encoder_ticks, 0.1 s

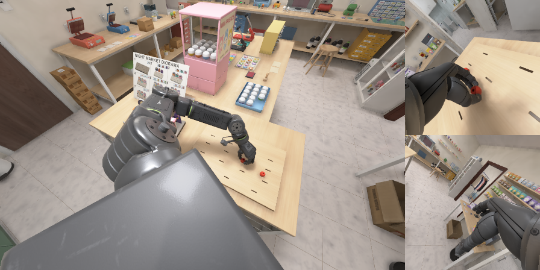R joints 12 103 15 123 78 -57 44, 480 -350 1312, 38 0 -92, 92 0 38, 81, tips 13 -10 103, 18 89 104, 3 90 105, -11 90 102, -24 88 86. L joints 39 62 -68 106 88 -45 -47, 415 196 877, 0 0 -100, -24 97 0, 17, tips 12 -23 104, 20 -52 105, 5 -54 106, -8 -34 50, -18 -34 45. Torso joints 812. Base. Head 57 54. Camera 93 61 1473, 32 50 -80, 84 -55 0
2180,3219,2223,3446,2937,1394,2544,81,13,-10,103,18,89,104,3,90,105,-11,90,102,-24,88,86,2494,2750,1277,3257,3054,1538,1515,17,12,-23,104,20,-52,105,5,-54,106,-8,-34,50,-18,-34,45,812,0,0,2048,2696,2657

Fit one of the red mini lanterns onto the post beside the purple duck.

2179,3219,2223,3446,2937,1394,2544,81,13,-10,103,18,89,104,3,90,105,-11,90,102,-24,88,86,2503,2756,1282,3269,3057,1527,1526,2,13,-36,101,19,-47,104,5,-46,103,-8,-35,48,-18,-34,43,812,0,0,2048,2694,2657
